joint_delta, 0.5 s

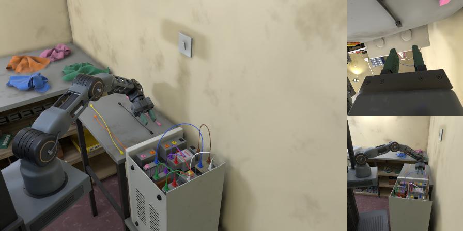R joints -8 68 55 -48 93 -43, 605 -60 71, -29 -79 -53, 92 -38 8, 34. Torso joints 533. Camera -425 -899 968, 69 47 -55, 57 -82 1

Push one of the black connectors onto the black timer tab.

R503549460484517450500
